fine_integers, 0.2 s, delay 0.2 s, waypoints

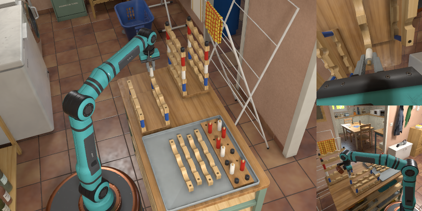R 396 542 1046, 0 0 -100, -95 -32 0, 21. Base. Camera 610 -987 2300, -9 70 -71, 100 4 -8
39609,54238,104553,-25557,18265,16,2073,0,0,0

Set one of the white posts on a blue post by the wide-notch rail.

39524,54275,104010,-25493,18345,-13,0,-34,82,-3
